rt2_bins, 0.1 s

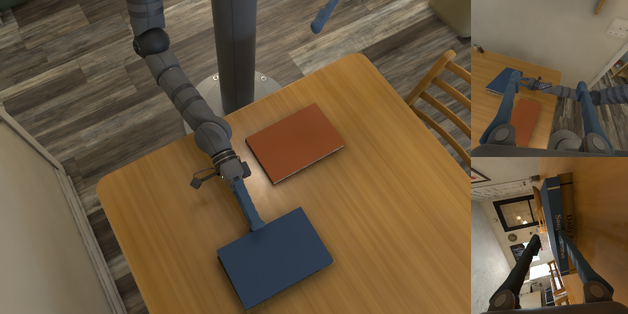R 743 -125 814, 96 20 -18, -18 -3 -98, 41. L 428 26 1182, 40 -83 -40, -90 -43 0, 124. Camera 994 -210 1806, -40 7 -91, 24 97 -3

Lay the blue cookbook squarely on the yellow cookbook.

0 128 128 128 128 128 128 170 128 128 128 128 128 128 0
